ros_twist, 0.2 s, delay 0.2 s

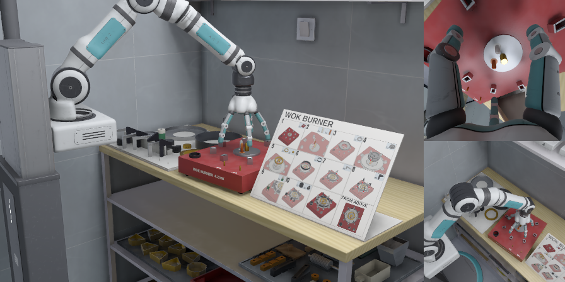R 610 -173 139, 0 0 -100, 27 -96 0, 158, tips 0 -90 147, 86 -28 146, 52 72 147, -52 72 147, -85 -28 147. Base. Camera -443 -1584 626, 53 80 -28, 84 -55 -1

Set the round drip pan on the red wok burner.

twist: {linear: {x: 0.010, y: 0.062, z: 0.051}, angular: {x: 0.00, y: 0.00, z: 0.00}}
gripper: {position: 0.158}
thumb: {thumb_x: 0.000, thumb_y: 0.000, thumb_z: 0.000}
index: {index_x: 0.000, index_y: 0.000, index_z: 0.000}
middle: {middle_x: 0.000, middle_y: 0.000, middle_z: 0.000}
ring: {ring_x: 0.000, ring_y: 0.000, ring_z: 0.000}
little: {little_x: 0.000, little_y: 0.000, little_z: 0.000}
cmd_vel: {linear: {x: 0.000, y: 0.000}, angular: {z: 0.00}}
